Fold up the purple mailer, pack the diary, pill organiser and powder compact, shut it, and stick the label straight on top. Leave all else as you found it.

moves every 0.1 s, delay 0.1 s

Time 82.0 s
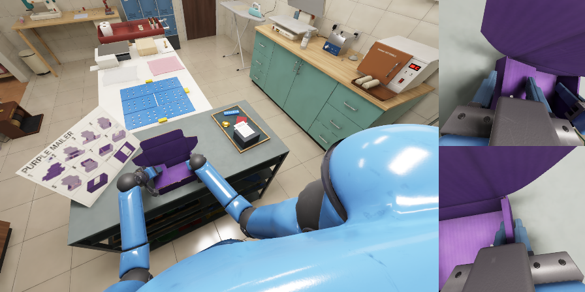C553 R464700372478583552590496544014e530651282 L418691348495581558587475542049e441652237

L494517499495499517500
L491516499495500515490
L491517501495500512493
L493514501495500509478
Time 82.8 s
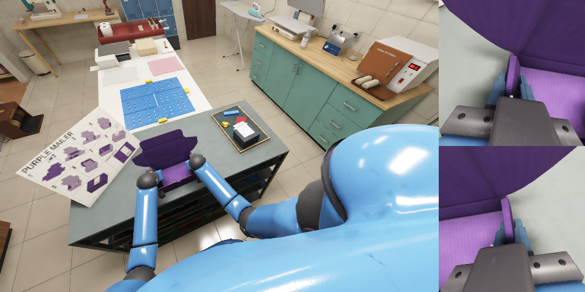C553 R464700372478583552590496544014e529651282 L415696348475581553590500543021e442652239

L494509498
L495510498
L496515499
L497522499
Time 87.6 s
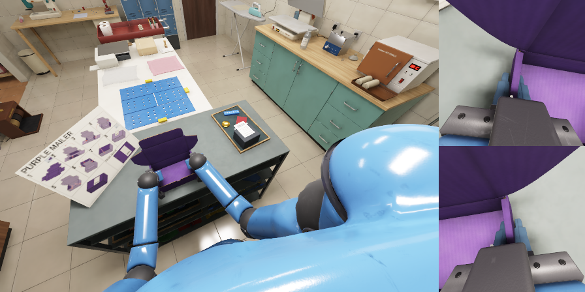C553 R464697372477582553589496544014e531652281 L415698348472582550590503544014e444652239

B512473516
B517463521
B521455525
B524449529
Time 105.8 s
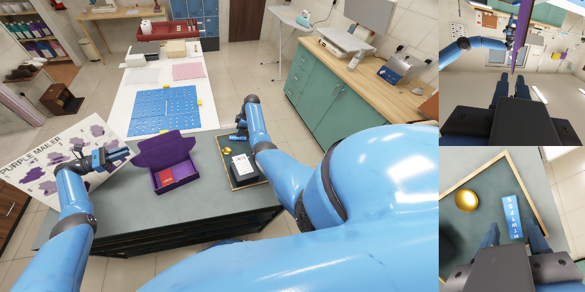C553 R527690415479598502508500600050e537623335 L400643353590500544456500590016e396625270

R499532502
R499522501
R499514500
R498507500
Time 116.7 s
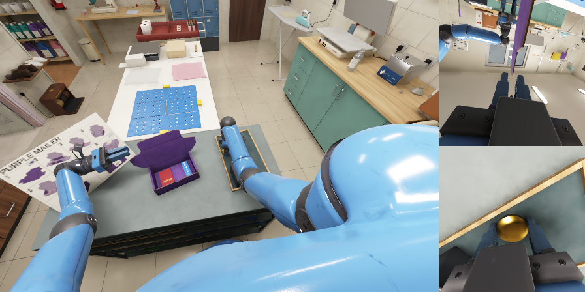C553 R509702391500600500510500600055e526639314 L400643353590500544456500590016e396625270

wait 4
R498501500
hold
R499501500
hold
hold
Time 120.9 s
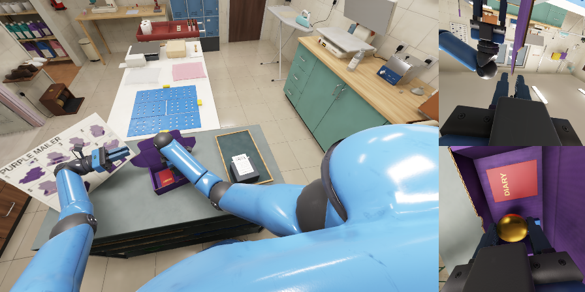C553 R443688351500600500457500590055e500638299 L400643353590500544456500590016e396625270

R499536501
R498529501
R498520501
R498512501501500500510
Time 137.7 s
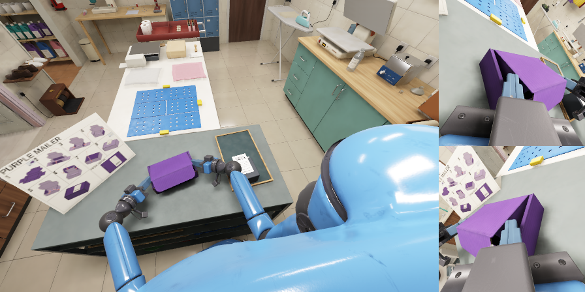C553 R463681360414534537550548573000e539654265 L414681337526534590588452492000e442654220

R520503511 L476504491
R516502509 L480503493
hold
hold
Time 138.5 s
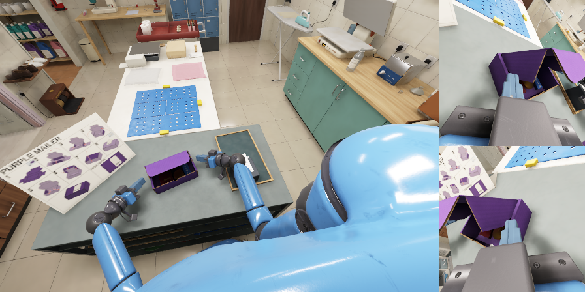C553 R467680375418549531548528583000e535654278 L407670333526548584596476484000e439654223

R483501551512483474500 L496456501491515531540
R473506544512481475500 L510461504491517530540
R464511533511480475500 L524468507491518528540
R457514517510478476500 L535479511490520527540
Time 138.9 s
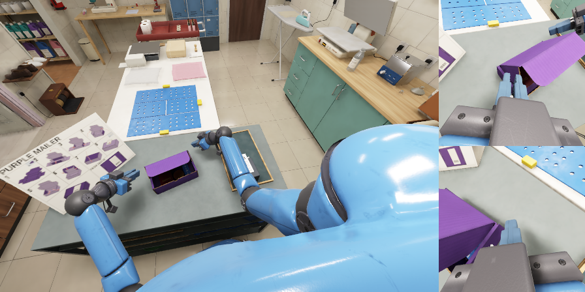C553 R457682391432570520529500596000e523644304 L412654334520566572593511464023e434653231

R454516501508477478500 L541489514490522526527
R456516484507476479500 L543498516489523524500
R458514472506475479500 L543504518488524522500
R460513467504474480500 L542509520488525520500
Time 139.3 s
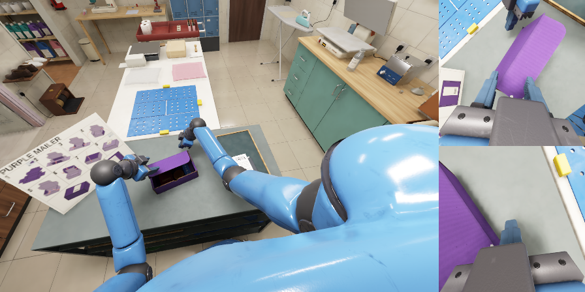C553 R438688385453588508489486598000e506633314 L431652341513584553565533432050e435650247

R464512468502475482500 L538515518489524518500
R479508478501484489500 L525524506493515511500
R494504489 L511530494
R501503494 L504532490
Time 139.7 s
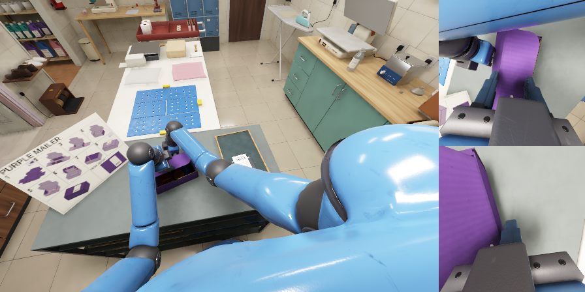C553 R429690374468595500463488592000e497627314 L443661344508591541541534416050e439649251

R501502496 L502530493500500499500
L498525500
L494522508
R498504501 L493519512
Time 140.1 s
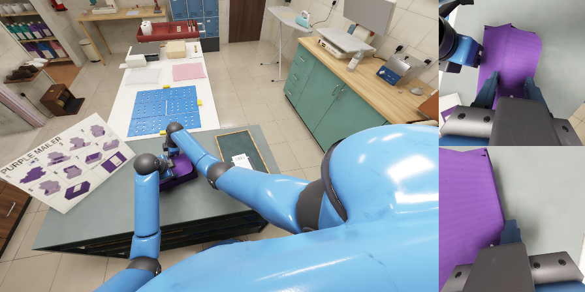C553 R430690374468595500463487592000e497628314 L443670343508591541541535416050e439651247

L493513511
L494510510
L495509508
L496509506
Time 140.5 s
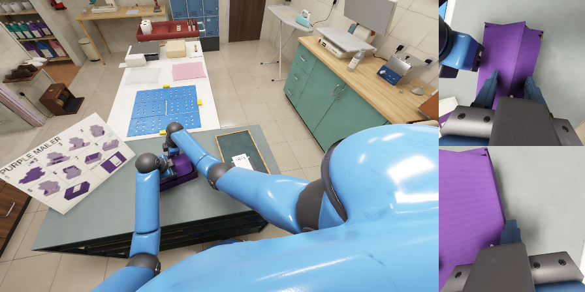C553 R430690374468595500463487592000e497629314 L442675347509591541541534415050e439650248

L496509505
L498510502500500500497
L499511499
L500512496500500500509
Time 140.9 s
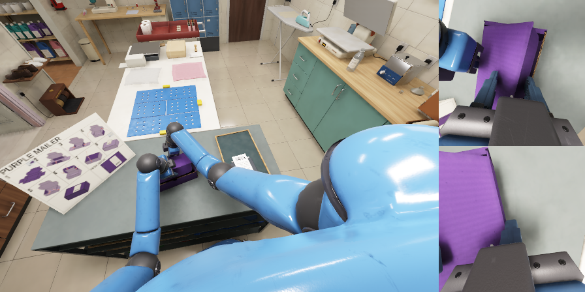C553 R430690374468595500463487592000e497629313 L442678347508591541541534416051e439650247

R497500502 L501513494500500500523
R495484506 L504513490
R493468511 L506513486499500499500
R495476509 L505516486
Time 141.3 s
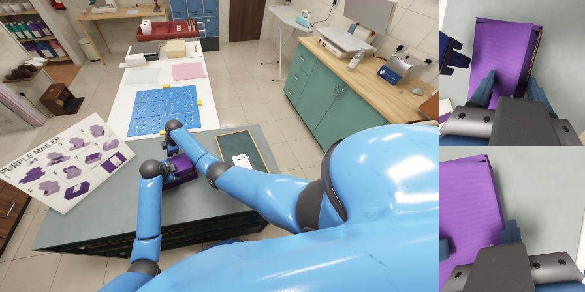C553 R429682376468595500463487592000e496627315 L444682343508591542541535416074e440652242

L504518489
L502520493
L500520498
R497502502 L499514499
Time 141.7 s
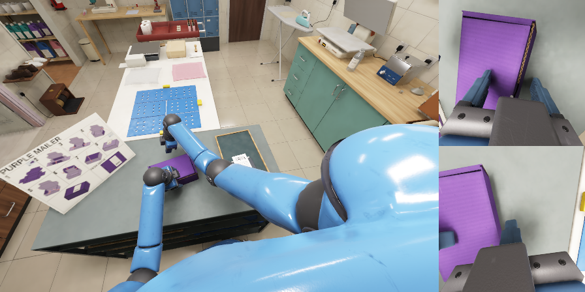C553 R429680376468595500463488592000e496626316 L445689340508590542541535416074e440653238

L499505500
L499495499
L497484499
L486475498496499499500
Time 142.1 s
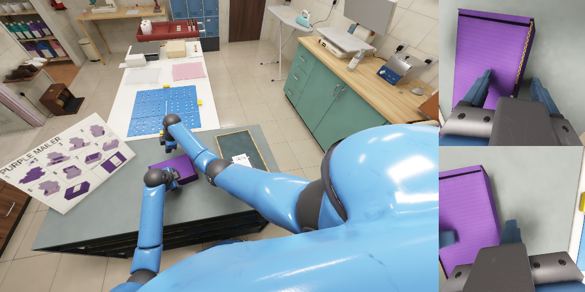C553 R429680376468595500463488592000e496626315 L444684339509591540541534415074e440653238

L473473495493499499500
L466475496493499499500
L462480499493499499460
L459489504492498499460
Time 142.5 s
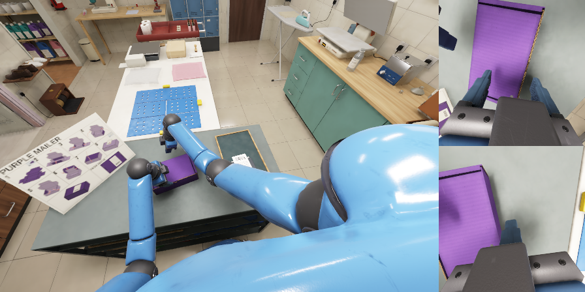C553 R429680376468595500463487592000e496626316 L429674338509595531543524413074e436650246

L457497507492498499460
R498503502 L457500509492499500500
L460501509493499500500
L475501506496499500460
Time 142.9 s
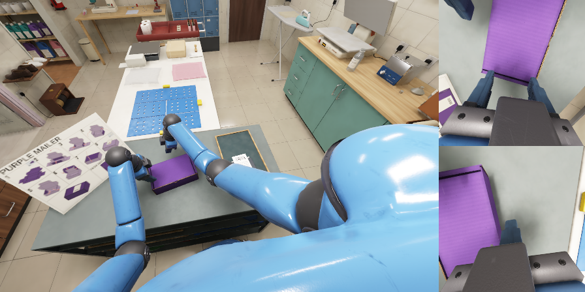C553 R429680376468595500463487592000e496626315 L414673341510597521545515412050e428645258

L491502502499499500460
L498502501500500501464
hold
hold
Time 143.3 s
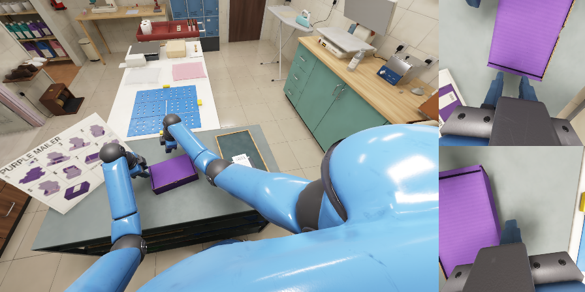C553 R429680376468595500463487592000e496626316 L412673341509598520545514412017e427645259

hold
hold
hold
hold
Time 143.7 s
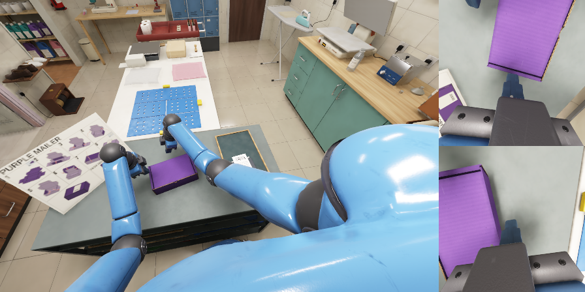C553 R429680376468595500463487592000e496626316 L412673341509598520545514412000e428645259

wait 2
R497503502
R497503503
hold
R498503502
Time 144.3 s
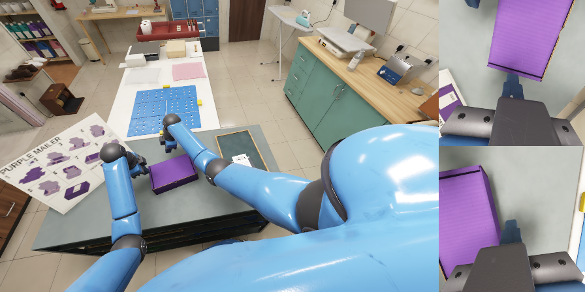C553 R429680376468595500463487592000e496626316 L412673341509598520545514412000e428645259

hold
hold
B501503498
B504514493
B507529486
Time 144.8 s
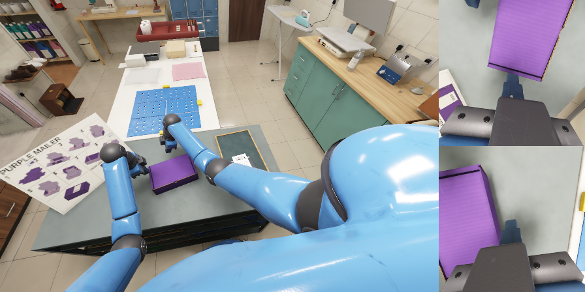C553 R427680376467594500463487592000e495625316 L411673341508598520545514412000e427645258

B511542479
B513550475
B514554474
B514554474
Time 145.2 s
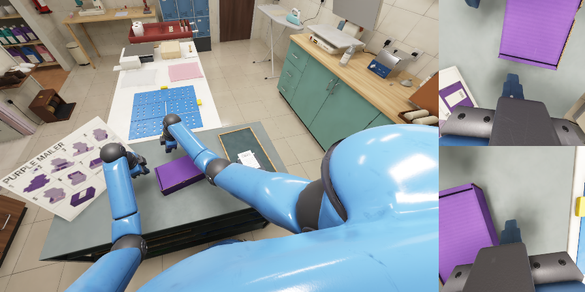C553 R430681377468595500463488592000e498626316 L413673341509598520545514412000e430645259

B512548477
B508536482
B505522487
hold
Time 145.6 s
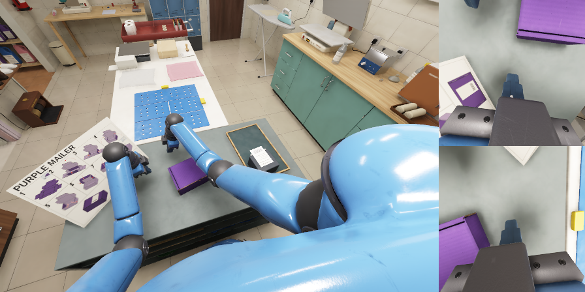C553 R435681377469595500463488592000e506627315 L418674341510597520545513412000e437645258

hold
hold
hold
hold
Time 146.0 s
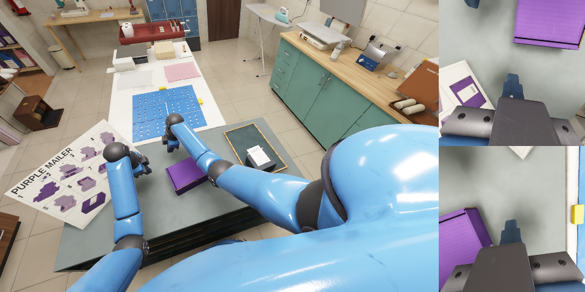C553 R433681376468595500463488592000e502627314 L416673341509598520545514412000e432645258

hold
hold
hold
hold
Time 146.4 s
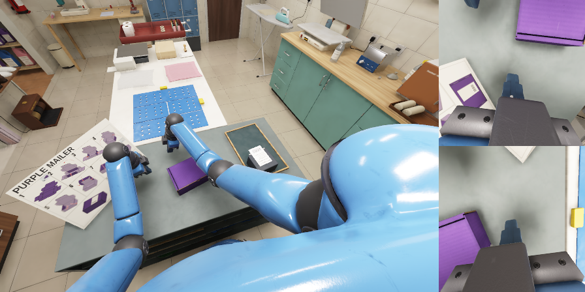C553 R433681377468595500463488592000e503627315 L417673341509598520545514412000e434645259

hold
R521497503497513491540 L504500500
R541493505494527483500 L508500499500499500500
R549491505495532480500 L511500498
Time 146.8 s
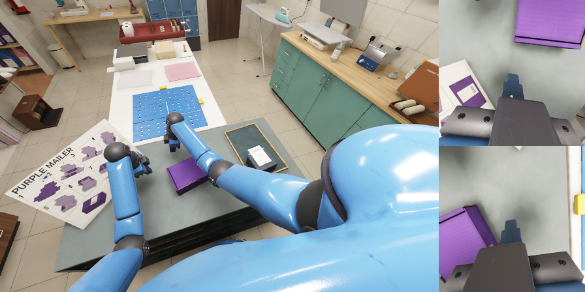C553 R442679378480598501481495598000e504628315 L419673341509598520546514412000e435645258

R551491505497533480500 L512499497500499500500
R551491505499533480500 L512499498500498500500
R551492506502533480500 L511499499
R550491506507532481500 L511499499500499500500
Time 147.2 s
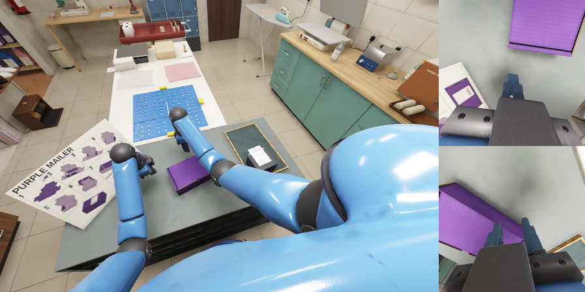C553 R467675380514599503535493593040e506628316 L424673340508598520548514413000e437646257

R550491506511531483500 L511500499500499500500
R551492505517530486500 L511500498
R552491505523528488500 L511499498500499499500
R554491505524527486500 L512499498
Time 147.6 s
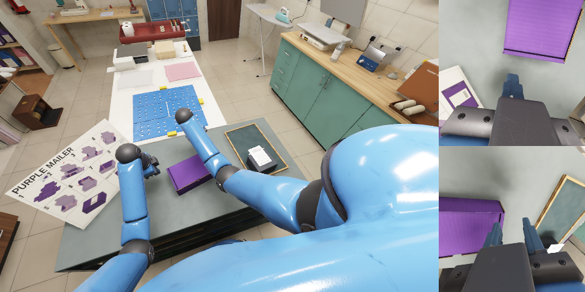C553 R487672382535593515564465568040e512635310 L428673340508598520549514414000e439646255

R555491506522528485500 L511499498500499500500
R554491507521528484500 L511500499500498500500
R553491507521528482500 L511500499
R553491506521528482500 L510500499500499500500
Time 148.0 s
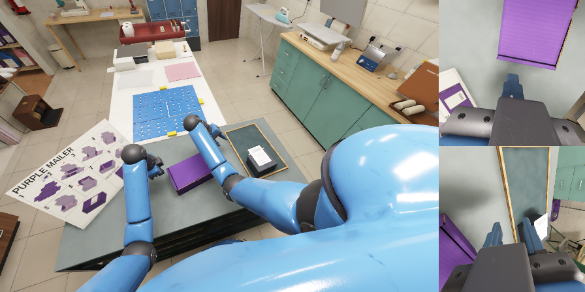C553 R510669385563574522571433521040e516639307 L433673339508598521551514415000e440647255

R552491506521527482500 L511500499500499500500
R551491505521526482500 L512499499500499500500
R549491505523525482500 L511499498500499500500
R548492505524523481500 L511500498500499500500
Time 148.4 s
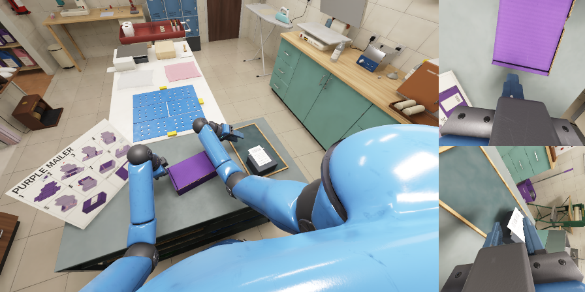C553 R533665388587548511549418470040e520638311 L438673339508598521552514416000e442647254

R544493505523520482500 L510500499500499500500
R526495503515512489500 L506500499500499500500
R508498501
hold
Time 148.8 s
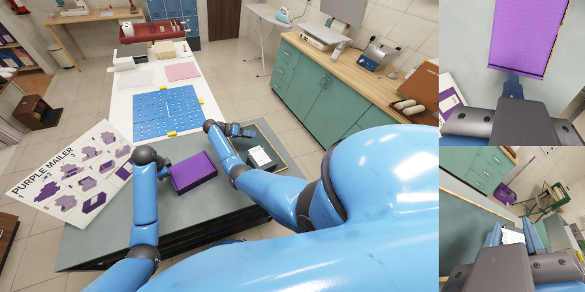C553 R545663389595530502526421444040e521635315 L441673338507598521553514417000e443648253

hold
L500499500
hold
R501499499 L501499500
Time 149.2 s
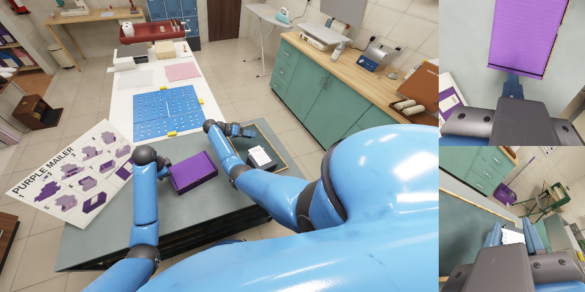C553 R545663389595530502527421445040e522635315 L441673338507598521553514417000e443648253

R501498498 L501498500
hold
R500499499 L500498499
hold
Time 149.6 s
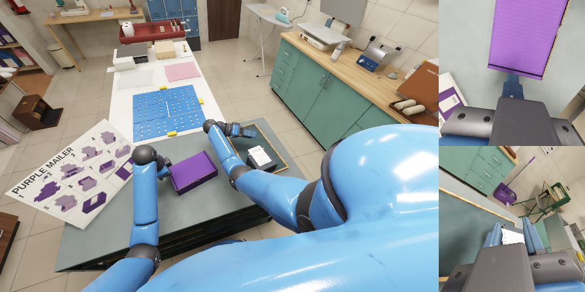C553 R545662389595531502527421445040e522636315 L441672338507598521553514417000e443648253

L500500500
R501503500500500500516
R500516500
R500529500
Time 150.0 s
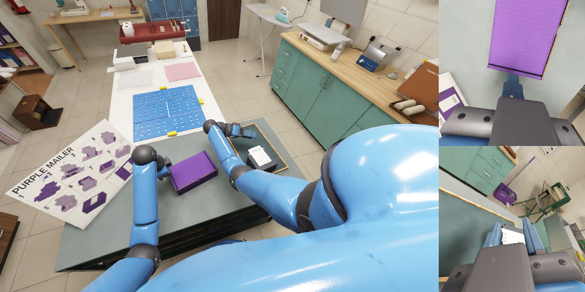C553 R545666389595530502527421445040e522636315 L441672338507598521553514417000e443648253

R500534500
R501531498
R505518488500500501500
R509505481
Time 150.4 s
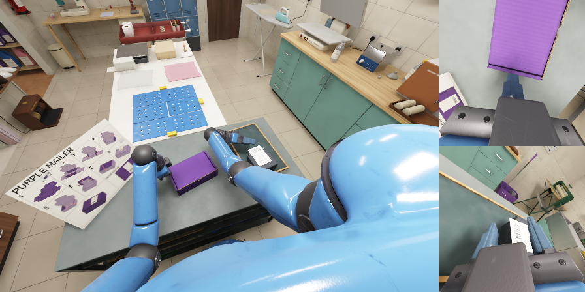C553 R547678385595531502527421445056e522635315 L441672338507598521553514417000e444648253

R509500481
R507499486
R504499493
hold
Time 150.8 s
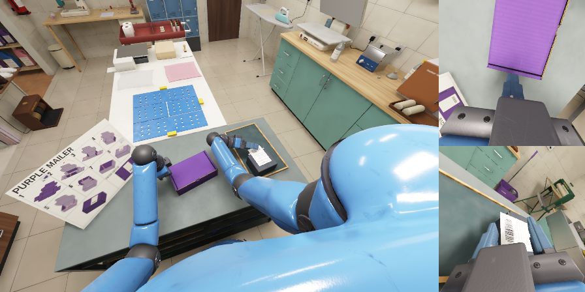C553 R549678381595531502527421445056e525641309 L441672338507597521553514417000e443648254

hold
R499500500500500500460
R500499499500500500460
R500499499500500500460
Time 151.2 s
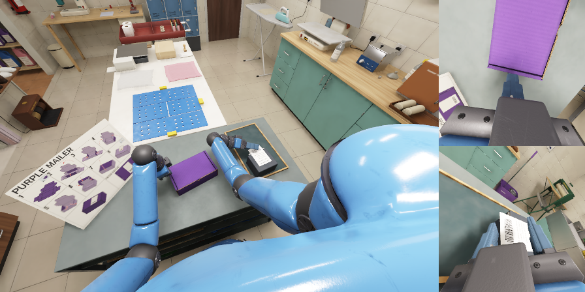C553 R549678380595531502527421445051e525641308 L441672338507598521553514417000e443648253

R500500499500500500460
R500500499500500500463
hold
R502501496
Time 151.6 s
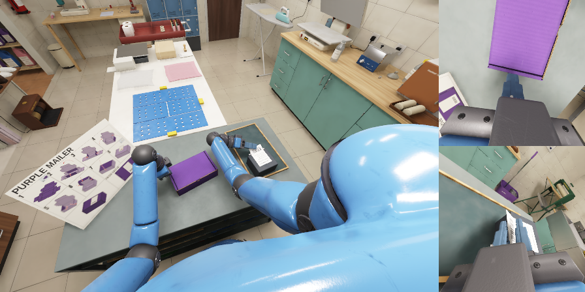C553 R549677381595531503527422444004e525641308 L441672338508598521553514416000e444648253

hold
hold
hold
hold
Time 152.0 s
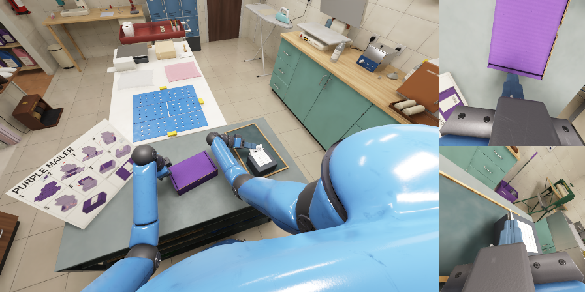C553 R549677381595531503527421444000e525641308 L441672338508598521553514417000e444648253

hold
R501499500
R499495503
R497489508
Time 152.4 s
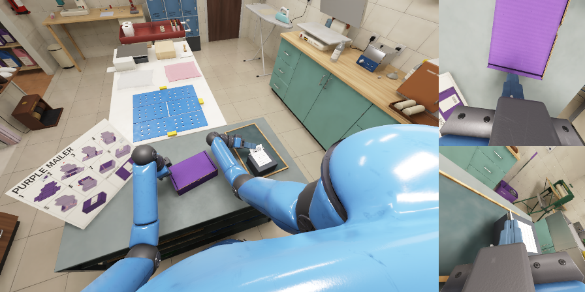C553 R549676382595531503527421445000e525640309 L441672338507598521553514417000e443648253

R496485511498500502500
R496480508488496509500
R497474504478490517500
R497471501476482520500
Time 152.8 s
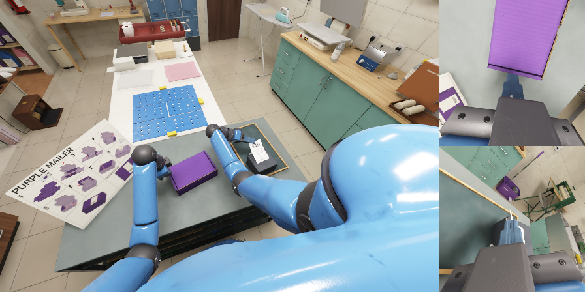C553 R547667385590544503542418462000e526640309 L441672338508598521553514417000e444648253

R495473499480476519500
R488477496484472517500
R481481492487469516500
R475488489489467515500
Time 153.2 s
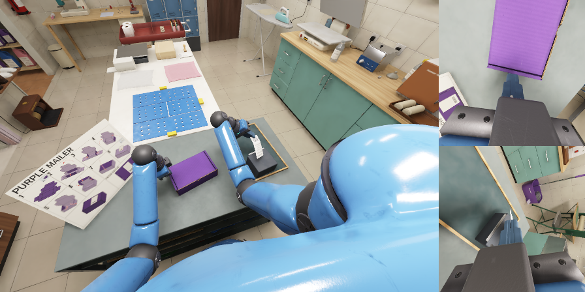C553 R540656383565572524572432513000e529645302 L441672338507598521553514417000e443648253

R472494487491467515500
R471497486493468516500
R472498486494468518500
R472500486495468519500
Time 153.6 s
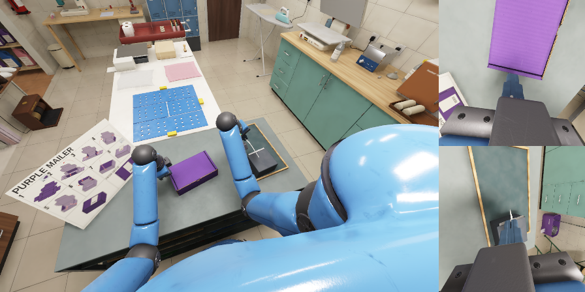C553 R527655377527588540569454556000e534649293 L441672338508598521553514417000e443648253

R471501485495469520500
R471501485495469520500
R471501485495468520500
R470502486495468520500
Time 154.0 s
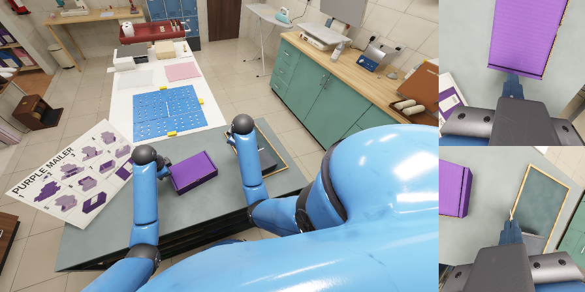C553 R514655370480592535543476587000e539651288 L441672338507598521553514417000e443648253

R470503485496468519500
R471503485497467517500
R471504486499466515500
R471504486501465514500
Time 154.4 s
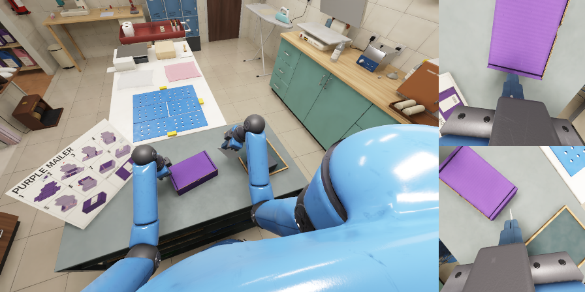C553 R501657363445583512498484599000e541651288 L441672338507598521553514417000e443648253

R472504486504466515500
R473504487508468516500
R473505487512471518500
R474505487517477521500
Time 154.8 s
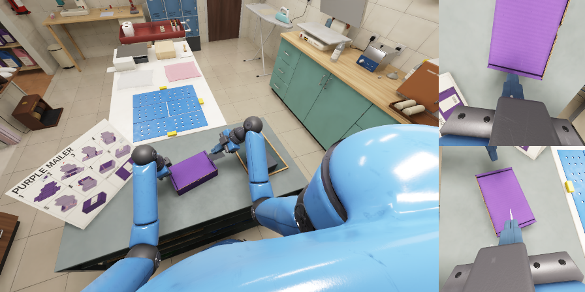C553 R490659358428569493463469587000e541651289 L441672338507598521553514417000e443648253

R475506487522482524500
R476507486525485525500
R476509486526487524500
R477511487527490524500
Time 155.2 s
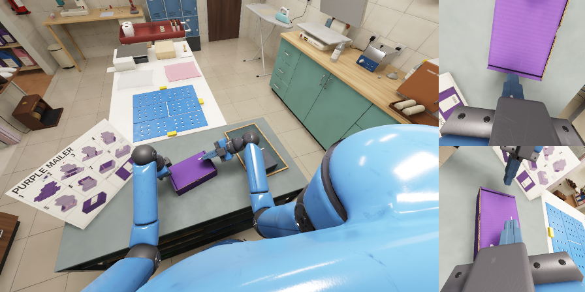C553 R479662352409541493463428558000e542653278 L441672338507598521553514417000e443648254

R480511488525493523500
R489507492516497514500
hold
R500500500
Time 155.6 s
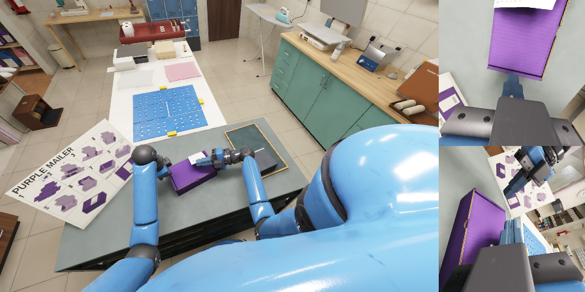C553 R473665348402521494478409536000e543654273 L441672338507598521553514417000e443648253

R500500500
R499501499500499500500
R495508492499494502500
R492513487498490504500 L501500502
